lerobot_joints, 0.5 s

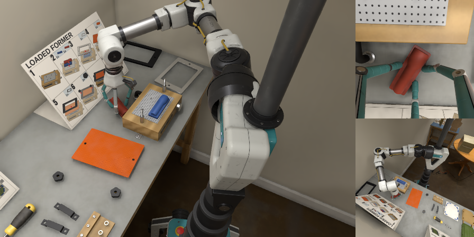R joints 73 79 -85 106 -97 77 166, 421 -385 11, 0 1 -100, 75 66 0, 44, tips 0 -38 199, 19 13 199, -20 13 199. Torso joints 349. Base. Camera 186 442 930, -2 -66 -75, -99 -7 9
{"j1.pos": 72.8, "j2.pos": 79.3, "j3.pos": -85.0, "j4.pos": 106.5, "j5.pos": -97.5, "j6.pos": 77.4, "j7.pos": 166.3, "grip.pos": 25, "thumb_x.pos": 0.0, "thumb_y.pos": -38.0, "thumb_z.pos": 199.4, "index_x.pos": 18.5, "index_y.pos": 13.4, "index_z.pos": 199.1, "middle_x.pos": -20.4, "middle_y.pos": 12.8, "middle_z.pos": 199.0, "t1.pos": 348.8, "forward.pos": 0.0, "left.pos": 0.0, "turn_left.pos": 0.0}

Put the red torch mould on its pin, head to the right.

{"j1.pos": 73.2, "j2.pos": 79.7, "j3.pos": -84.7, "j4.pos": 106.9, "j5.pos": -97.4, "j6.pos": 77.8, "j7.pos": 163.4, "grip.pos": 14, "thumb_x.pos": 0.0, "thumb_y.pos": -26.3, "thumb_z.pos": 197.3, "index_x.pos": 11.8, "index_y.pos": 1.7, "index_z.pos": 196.5, "middle_x.pos": -13.8, "middle_y.pos": 4.5, "middle_z.pos": 196.4, "t1.pos": 348.8, "forward.pos": 0.0, "left.pos": 0.0, "turn_left.pos": 0.0}
